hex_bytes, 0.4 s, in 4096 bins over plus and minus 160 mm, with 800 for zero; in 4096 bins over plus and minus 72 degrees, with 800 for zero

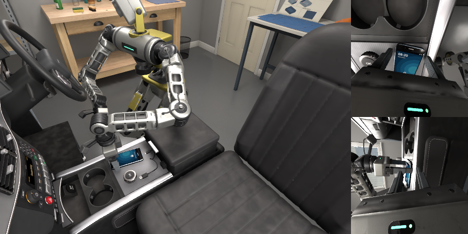R -314 647 621, 31 29 -91, -40 90 15, 35. L -241 673 512, 8 100 3, -38 0 93, 86. Base. Camera 751, 1 65 76, 100 -2 0

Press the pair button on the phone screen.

800800800800800800AEE7B680571D8047F2800953800800800
